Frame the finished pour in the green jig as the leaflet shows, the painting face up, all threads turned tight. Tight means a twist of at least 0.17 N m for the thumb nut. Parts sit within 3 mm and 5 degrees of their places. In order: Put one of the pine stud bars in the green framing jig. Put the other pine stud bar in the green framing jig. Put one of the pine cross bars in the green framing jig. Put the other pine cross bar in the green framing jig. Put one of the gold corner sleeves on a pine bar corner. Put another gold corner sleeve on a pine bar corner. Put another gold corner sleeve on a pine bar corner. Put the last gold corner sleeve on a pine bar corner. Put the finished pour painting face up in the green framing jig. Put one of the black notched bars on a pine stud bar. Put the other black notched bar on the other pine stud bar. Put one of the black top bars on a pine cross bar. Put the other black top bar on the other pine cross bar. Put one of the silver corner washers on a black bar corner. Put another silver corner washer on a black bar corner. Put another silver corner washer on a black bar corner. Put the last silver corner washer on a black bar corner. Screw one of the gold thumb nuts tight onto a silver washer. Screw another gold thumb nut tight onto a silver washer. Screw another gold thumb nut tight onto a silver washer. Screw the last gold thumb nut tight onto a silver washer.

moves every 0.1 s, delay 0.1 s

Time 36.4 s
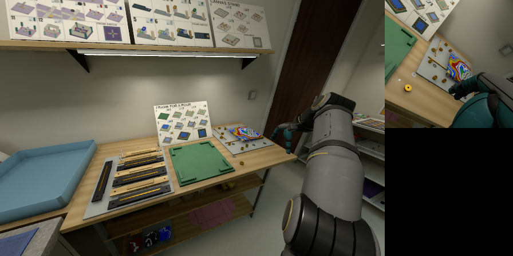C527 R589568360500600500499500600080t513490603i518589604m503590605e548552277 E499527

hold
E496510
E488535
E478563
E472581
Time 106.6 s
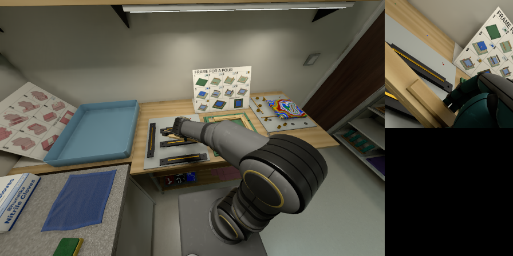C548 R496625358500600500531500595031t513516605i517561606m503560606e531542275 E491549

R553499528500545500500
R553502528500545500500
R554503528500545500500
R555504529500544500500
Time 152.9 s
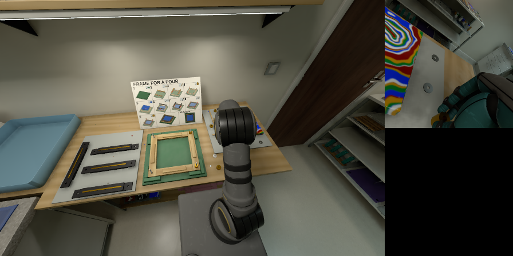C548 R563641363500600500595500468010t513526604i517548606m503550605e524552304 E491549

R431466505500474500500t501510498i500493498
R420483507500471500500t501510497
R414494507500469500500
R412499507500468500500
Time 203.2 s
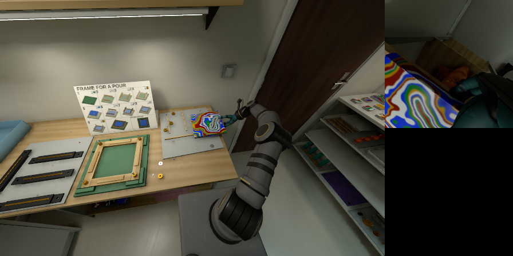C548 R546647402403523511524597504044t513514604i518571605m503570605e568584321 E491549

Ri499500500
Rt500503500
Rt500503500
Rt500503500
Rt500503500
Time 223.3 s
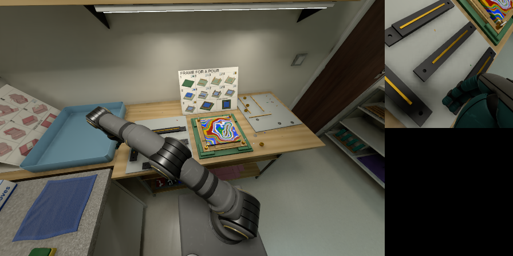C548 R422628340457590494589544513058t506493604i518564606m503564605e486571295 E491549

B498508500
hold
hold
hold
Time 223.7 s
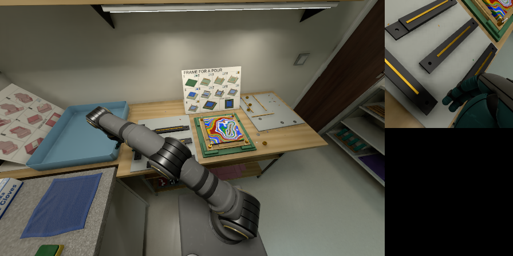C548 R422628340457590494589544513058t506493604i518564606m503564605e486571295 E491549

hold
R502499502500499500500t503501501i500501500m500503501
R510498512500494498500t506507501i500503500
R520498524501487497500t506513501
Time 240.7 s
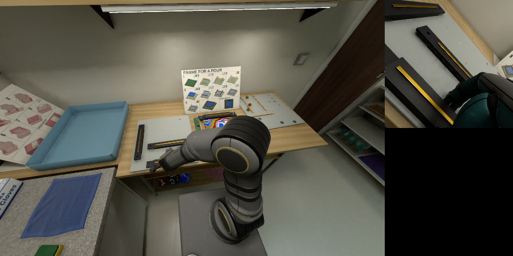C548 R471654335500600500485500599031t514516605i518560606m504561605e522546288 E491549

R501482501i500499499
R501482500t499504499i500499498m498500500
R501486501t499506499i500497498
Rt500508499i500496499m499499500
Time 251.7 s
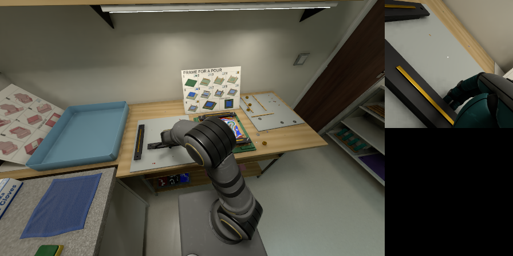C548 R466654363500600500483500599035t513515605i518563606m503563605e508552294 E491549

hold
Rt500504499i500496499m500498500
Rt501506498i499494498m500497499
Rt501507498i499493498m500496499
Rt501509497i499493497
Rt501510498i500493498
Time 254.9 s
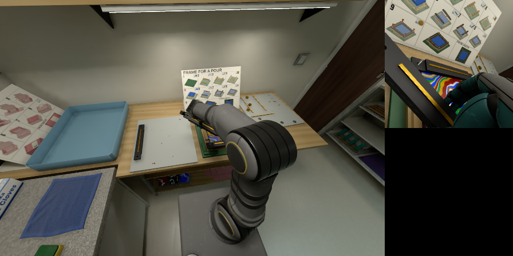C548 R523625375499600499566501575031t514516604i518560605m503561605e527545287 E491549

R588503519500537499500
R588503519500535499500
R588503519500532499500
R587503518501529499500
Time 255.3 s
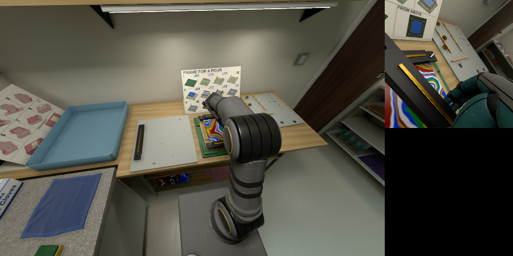C548 R547626380499600499589501546031t514516604i518560605m503561605e527547294 E491549

R577503516501524499500
R563502513501517500500
R541501509500510500500
hold
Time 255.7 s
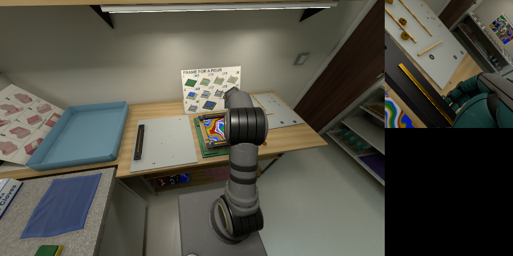C548 R573627385500600500598500519031t514516604i518560605m503561605e530553306 E491549

hold
hold
hold
hold
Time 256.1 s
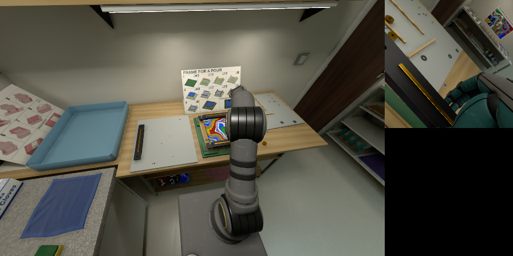C548 R578627386500600500599500515031t514516604i518560605m503561605e532555309 E491549

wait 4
R498509503
R496518507499499499500
R494527510497499499500
R493529511496498499500
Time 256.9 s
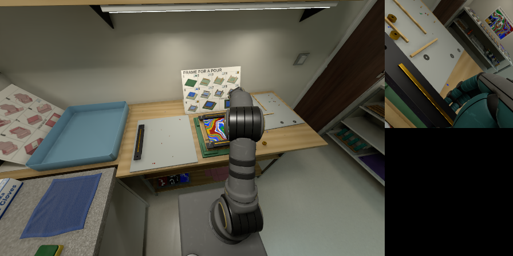C548 R577631388500600499599500516031t514516604i518560605m503561605e531556310 E491549

R494526510
R496520508
R498514505
R499509503
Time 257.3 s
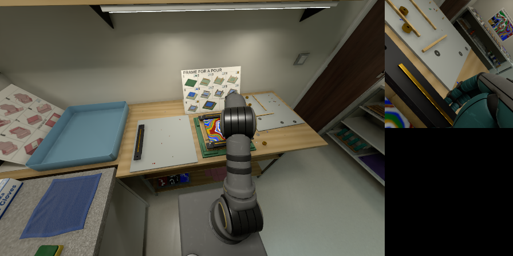C548 R575639391501600496599500517031t514516604i518560605m503561605e530561316 E491549

R500507501
R501506500
R501508500
R501511500
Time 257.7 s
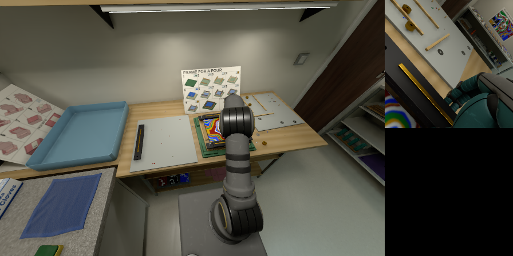C548 R575642391501600496599500517031t514516604i518560605m503561605e530562317 E491549

R501511500
R501510500
R501506500
hold
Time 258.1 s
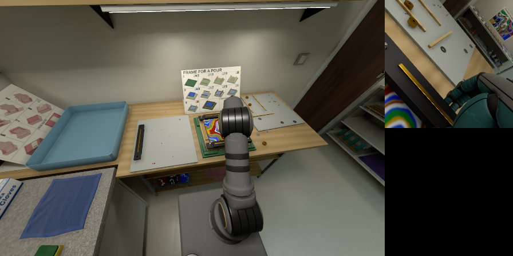C548 R575645391501600496599500517031t514516604i518560605m503561605e530563318 E491549

hold
R500500500
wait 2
R500500500t500506499i500500501m500501500
R500501500t500499500i500499500m500499500
Ri500501500m500501500
Rt500498500i500501499m500501500
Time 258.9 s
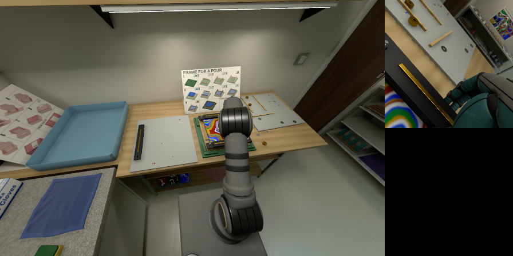C548 R575645391501600496599500517033t514516604i518562605m503562605e530563318 E491549

Rt500498500i500502500m500503500
R500498500t500497500i500503500m500503500
R500484500t500496500m500503500
R498468500500498500500
R483455498500490500500t500499500i500502500m500502500
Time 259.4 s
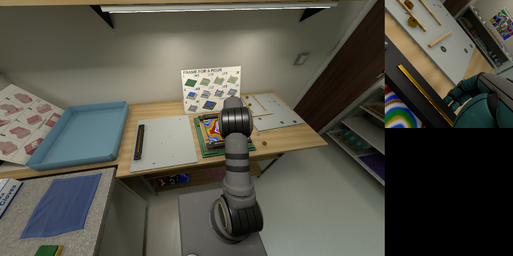C548 R575643391501600496599500517040t514512604i518565605m503565605e530563318 E491549

R464452495500480500500m500502500
R443463492500471500500
R429478491500465500500t499500501
R421491490500461500500i500501501
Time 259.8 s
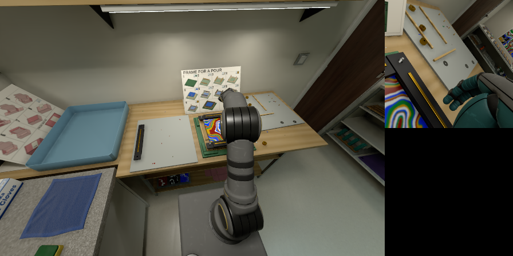C548 R564630390502600497592500538042t514511604i518566605m503567605e529555308 E491549

R419498490500458500500
R420500489500457501500
R422501489500456501500
R425500490500456501500
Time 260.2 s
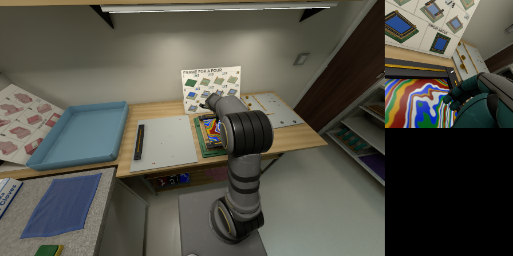C548 R538629387503600498566500575043t513511605i518567606m503567605e526548297 E491549

R427500491500456501500
R429500491500456501500
R430500491500456501500
R431500491500457502500
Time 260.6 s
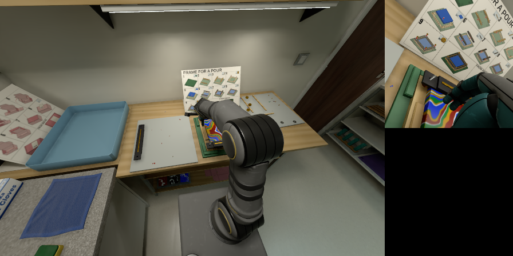C548 R514629384503600499522500598043t513511605i518567606m503567605e527546291 E491549

R432500492500457502500
R433500492500457502500
R433500492500456501500
R432500492500456501500
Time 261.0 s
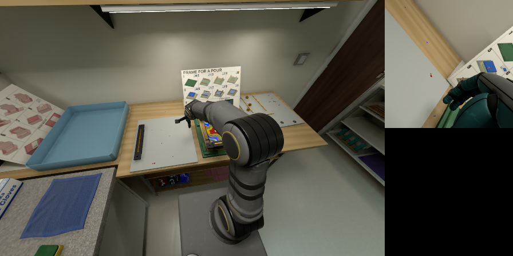C548 R492629381503600500474500597043t513511605i518567606m503567605e527546291 E491549

R431500492500456502500
R429500492499456502500
R428500492499456502500
R425499492499456502500
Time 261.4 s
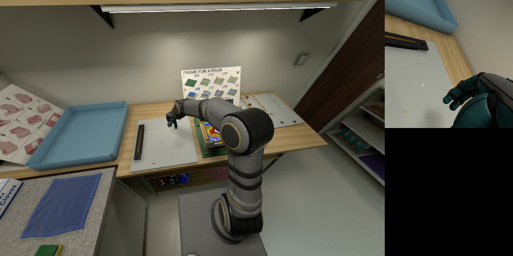C548 R469629378502600501431500573043t513511605i518567606m503567605e528549299 E491549

R423500492499456502500
R421500491499457501500
R420502491499458501500
R423511491499461501500
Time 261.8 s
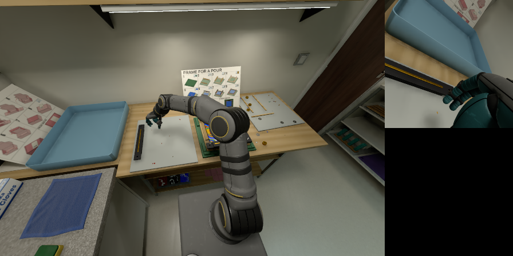C548 R440629375501600501404500526043t513511605i518567606m503567605e521564318 E491549

R429521491499465501500
R447533493500472501500
R468540496500479501500
R486533499500487501500
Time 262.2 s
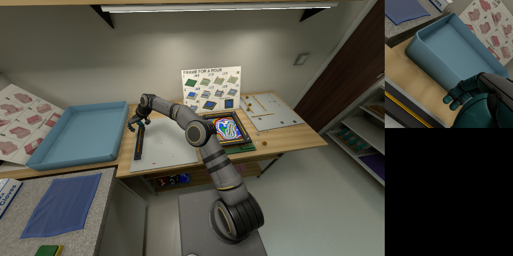C548 R421638373500600500400500491043t513511605i518567606m503567605e504586324 E491549

R496520500500493500500
R499507500
hold
hold
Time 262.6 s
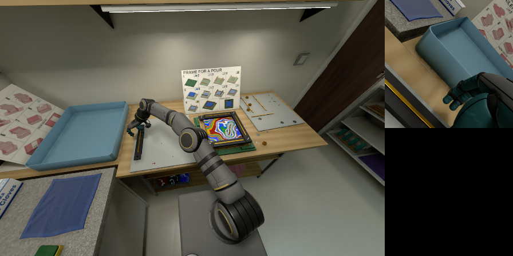C548 R420643372500600500401500485043t513511605i518567606m503567605e501592325 E491549

hold
R502506495
R502514490500500501500
R503521489
R503524491
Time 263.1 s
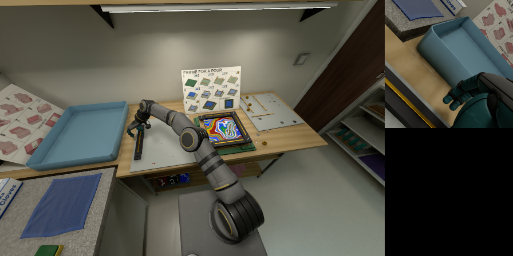C548 R420646371500600500401500485043t513511605i518567606m503567605e503590325 E491549

R502522495
R501517498
R501511499
hold
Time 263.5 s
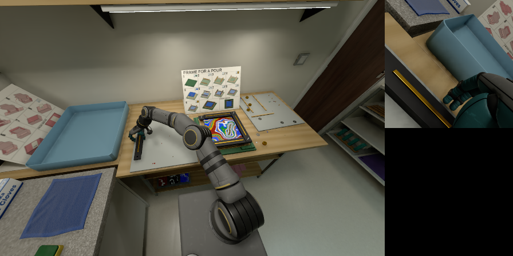C548 R420653369500600500401500485043t513511605i518567606m503567605e504591326 E491549

hold
hold
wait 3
R502498500
hold
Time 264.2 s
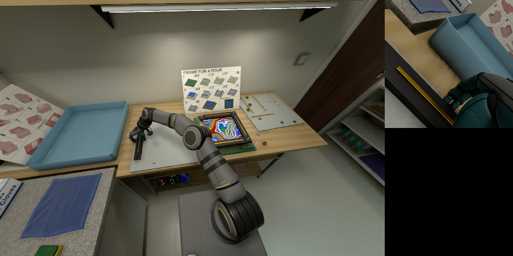C548 R420654369500600500401500485043t513511605i518567606m503567605e504591326 E491549

hold
hold
hold
Rt501506500i500493500m500494500
hold
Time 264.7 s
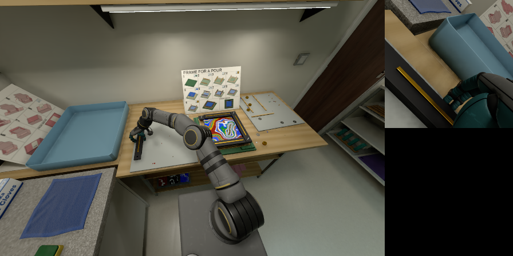C548 R420653369500600500401500485043t513511605i518567606m503567605e505591326 E491549

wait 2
Rt500504499i500496499m500498500
Rt501506498i500495498m501497499
Rt501508497i500494498
Rt501510497i500494498m501497499
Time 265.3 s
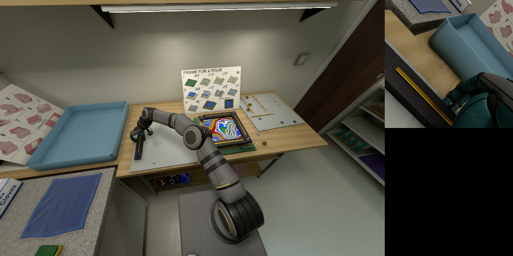C548 R420653369500600500401500485032t514516605i518560605m504561605e505591326 E491549

Rt501511497i499494498m500497499
Rt501512498i499493499
hold
hold
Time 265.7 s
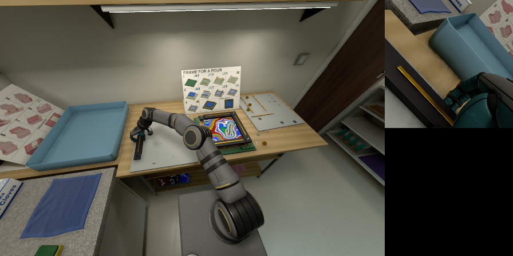C548 R420653369500600500401500485031t514517604i517561605m504561605e505591326 E491549

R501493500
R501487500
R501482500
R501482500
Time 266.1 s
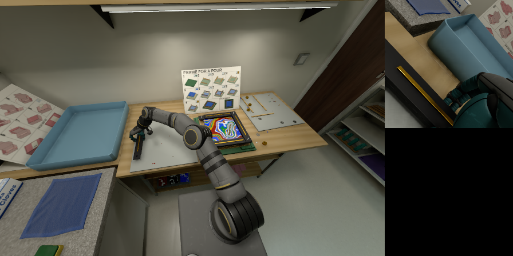C548 R420651369500600500401500485031t514517604i517561605m504561605e505590326 E491549

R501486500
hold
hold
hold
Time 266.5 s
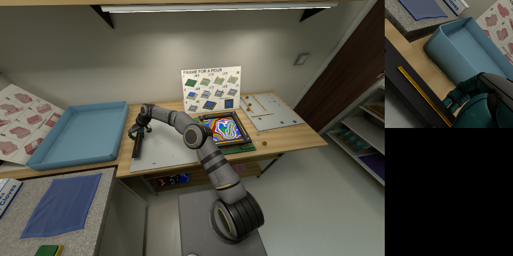C548 R420647369500600500401500485022t514523603i517556604m504559605e505588326 E491549

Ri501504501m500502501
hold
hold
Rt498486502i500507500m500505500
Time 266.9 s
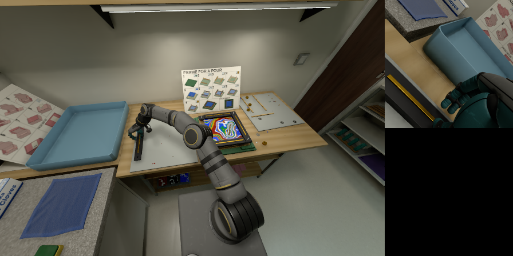C548 R420647369500600500401500485020t515528602i518560605m504561605e505588326 E491549

Rt498484503i500508500m500506500
hold
hold
Ri500501500
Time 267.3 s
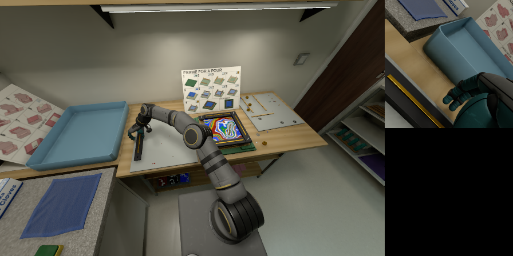C548 R420647369500600500401500485041t513512605i518567605m504567605e505588326 E491549

hold
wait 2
R501506499500499500500
R500513497
R500517497
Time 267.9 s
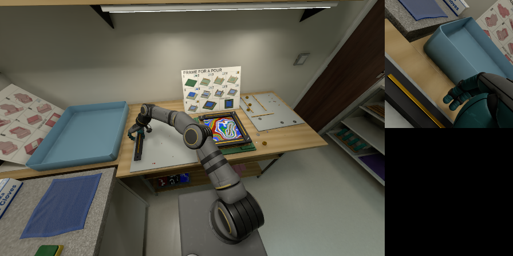C548 R420649369500600500401500485042t513512605i518567605m504567605e505589326 E491549

R501517498
R501511499
hold
hold
